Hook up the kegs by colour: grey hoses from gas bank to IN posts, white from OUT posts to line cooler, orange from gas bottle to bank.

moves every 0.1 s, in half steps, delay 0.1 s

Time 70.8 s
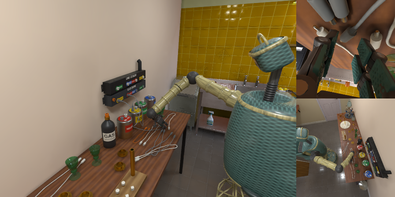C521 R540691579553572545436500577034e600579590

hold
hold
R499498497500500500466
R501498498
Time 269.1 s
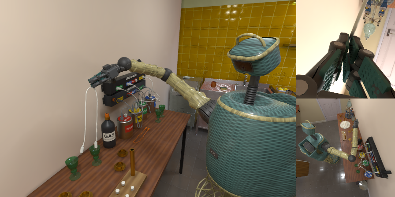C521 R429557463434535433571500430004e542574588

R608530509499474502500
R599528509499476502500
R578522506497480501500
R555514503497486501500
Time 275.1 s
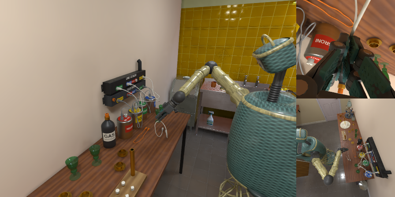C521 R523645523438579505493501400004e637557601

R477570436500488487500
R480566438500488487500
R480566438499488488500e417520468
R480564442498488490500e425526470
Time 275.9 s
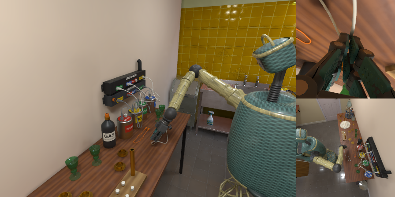C521 R514675498453588496509501400004e601564586

R491548469500492496500
R494544477499492497500
R498540483500494500500
R497538487500494500500
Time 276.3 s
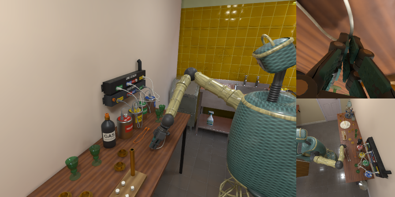C521 R512686491457590493516500401004e591569580

R498536490500494500500
R498524495
R501508498500498500500e500512504
hold
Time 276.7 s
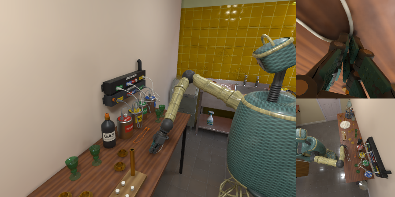C521 R512693489457590492520500402004e588574579

hold
hold
R494498481
R491496461
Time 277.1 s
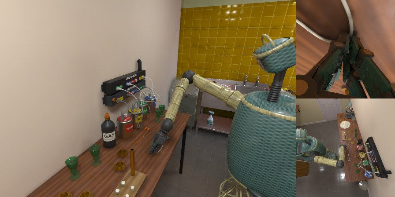C521 R512693489457590492520500402004e588574580

R486494445
R483496437
R483500437
R486502441e462514465
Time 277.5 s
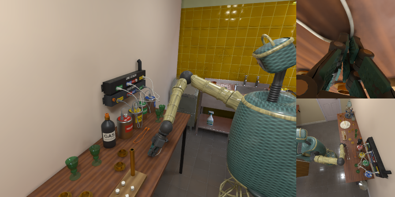C521 R509692478458590492520501402004e581574572

R487504451e468514470
R491504461499500502526
R493502478
R499500493
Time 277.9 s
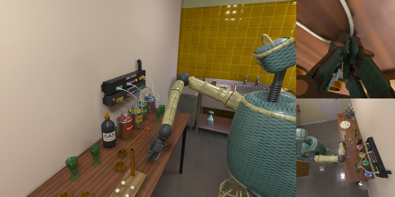C521 R506693468457590492520501402008e573576565

hold
R502500501
hold
hold
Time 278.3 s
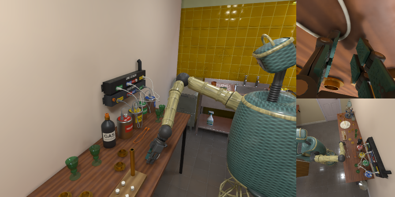C521 R506693467457590492520500402030e573576564

hold
R501476503
R504454513501502498500
R512448542501516494500
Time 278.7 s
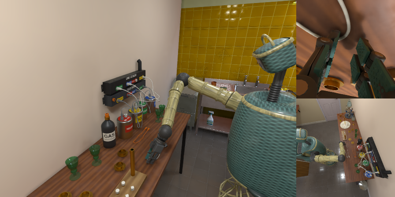C521 R506691467457590491520500402030e573575564

R521456572501534489500e543464531
R523468586503554486500e536470526
R524478589506568483500e523474512
R525482587510576485500e512476499
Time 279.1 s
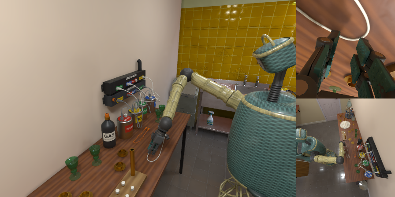C521 R510682480462593502497501400030e581567570

R527484584514578491500e507474495
R527486586516578495500e503474490
R525488587519576498500e499478488
R525486587521578502500e498480486
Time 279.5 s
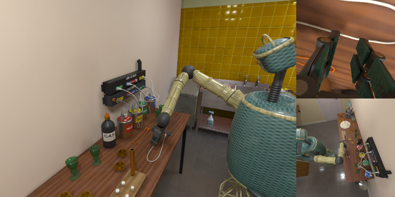C521 R515678499478594527444510418030e584562570

R524486584524576506500e495482484
R525486587528574510500e493484483
R525488587532572512500e490486481
R526492585535570516500e488492480
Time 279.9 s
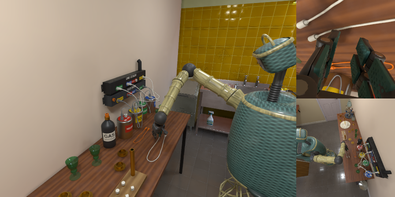C521 R520675518495587550409517463030e584558568

R525494583537564519500e487496482
R523506577535554520500e486504488
R521516572529542517500e488512494
R514532548520526510500e484522496
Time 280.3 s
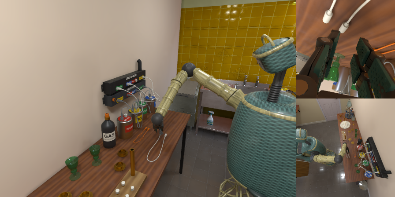C521 R526675536512573567401506511030e583557565

R505540521511512506500e479528493
R501526503
R501510498
R500500500500500500500
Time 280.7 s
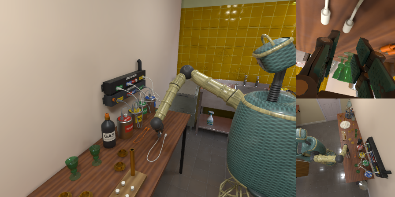C521 R527681543517567572403500524030e579561565

R500500500
R499502502
R505514516501502498500
R511526531503504499500
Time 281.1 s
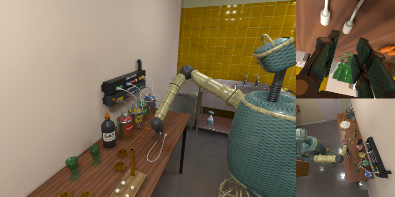C521 R527682543518567572403500524030e579561565

R511536535e503524515
R509538530500502500500e502530517
R507536517
R503528508
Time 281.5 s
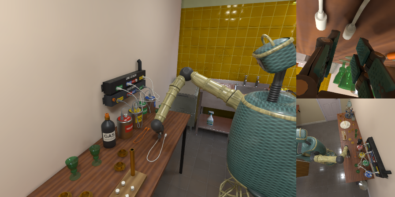C521 R529689550520566572404500526030e580566567

hold
R500504500
R501500498500500500470
hold
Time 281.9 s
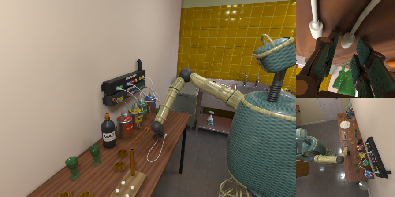C521 R530693551520567572404500526030e579568568

hold
hold
hold
hold
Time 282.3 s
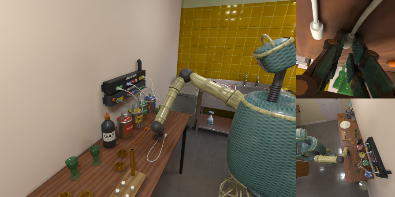C521 R530693551520567572404500526015e579568568

R500476500
R500448500e519468503
R496418498e530450507
R492396498e535438502
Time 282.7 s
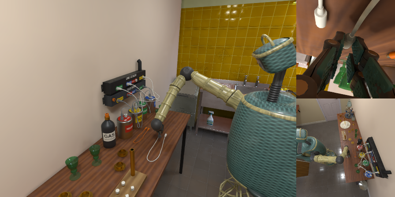C521 R530686551520567572404500526015e581565568

R481384497e534432495
R475380496e532434490
R470380498e530440486
R466380500e530442486
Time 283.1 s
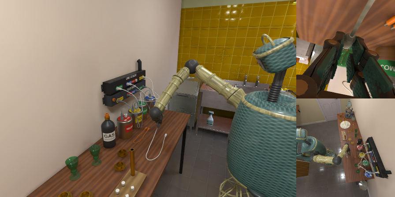C521 R525660550520567572403500526015e589551568

R466382509e531448489
R465382520500498500500e535450493
R468386531496486498500e547454504
R468388540495474497500e560458515
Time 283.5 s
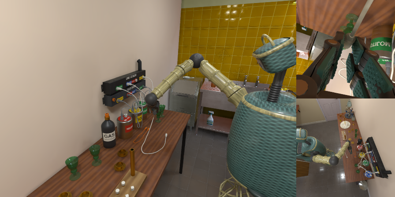C521 R518635553519567572403501525015e596539566

R471390548493462496500e574464527
R470392554491454495500e584470537
R470396563491448495500e590480544
R470404570493446496500e589490546
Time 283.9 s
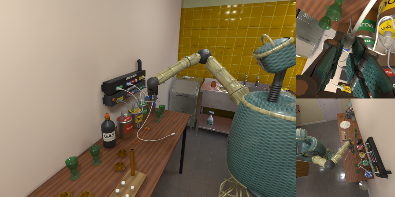C521 R511611564500572570400505495015e611531571

R470410579496446495500e588502548
R472418585499446497500e583512549
R471430595501446498500e579524552
R472440602504446500500e574532552
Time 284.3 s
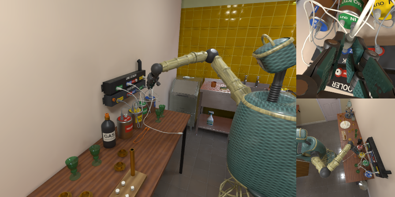C521 R504592581475574563411507456015e629531582

R474456611506446501500e569544554
R473466617508446502500e561550552
R469474617512446504500e549554545
R464478614513450505500e532554539
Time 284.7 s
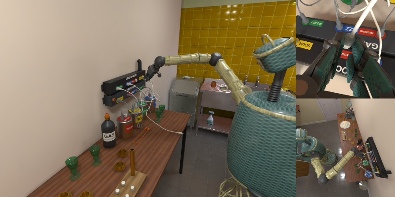C521 R498582606452571551435510425015e643539593

R455482600511460506500e505544525
R445486584509470505500e479534514
R445494555507482504500
R453500525504492502500
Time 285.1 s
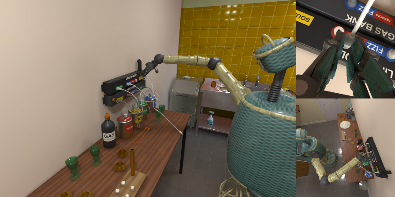C521 R488578626438567541457514411015e645548598

R472500506
hold
hold
hold
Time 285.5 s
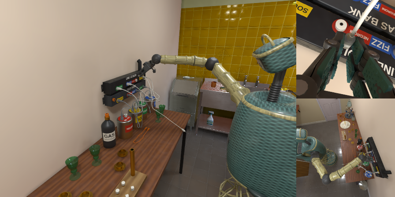C521 R483578628436566540459515410015e640549597

hold
hold
hold
R498500495
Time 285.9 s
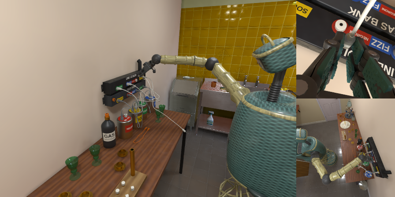C521 R483579628436566540459515410015e640549597

hold
hold
hold
hold
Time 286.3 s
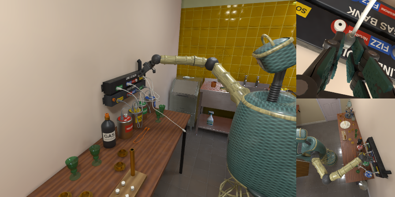C521 R483579628436566540459515410015e639549597

hold
hold
hold
hold
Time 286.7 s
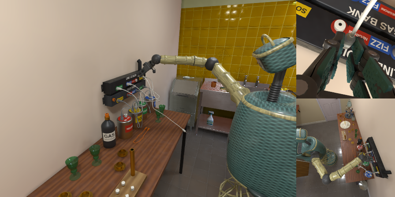C521 R483579628436566540459515410015e639549597

hold
hold
R503516508
R504536518502500501500
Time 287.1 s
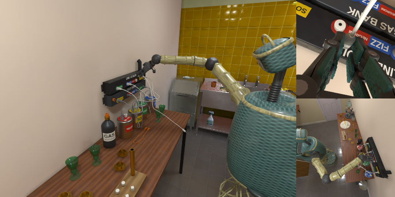C521 R483579628436566540459515410015e639549597

R505552525
R503554529e505530516
R495540522499500502500e496526512
R489524517
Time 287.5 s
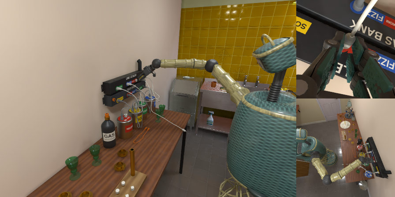C521 R483590634436565541459515410015e640553600

R486508509
R487500504
R487500503
R487500504502500501500
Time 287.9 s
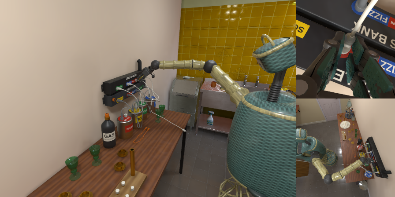C521 R480592636436565540458515410015e637555600

R484500505
R485500503501498503500
R487500503
hold
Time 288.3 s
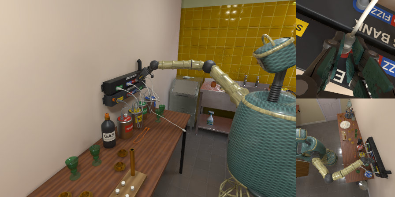C521 R478592638435565540459515410015e635556599

R493498501502500501500
hold
hold
R485500503
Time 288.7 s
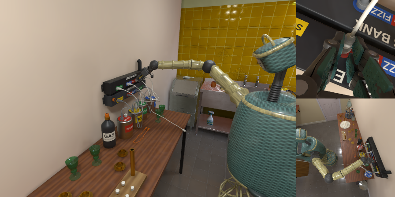C521 R478592637436565541459515410015e634555599

R477502506502498505500
R471504508
R466504509503498506500
R474504507
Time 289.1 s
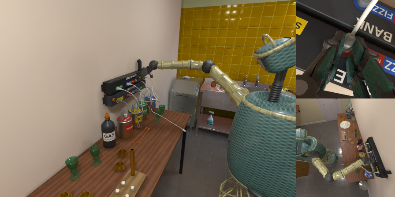C521 R477592638436565541459515410015e633556598

hold
hold
R480502503502498505500
R488500501501498503500
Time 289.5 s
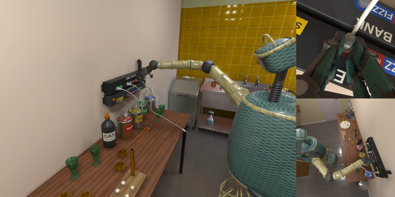C521 R477592638436565541459515410015e632556598

R497498501502500501500
R502498496500500500500e507504504
R503498495e504506505
Re501504503
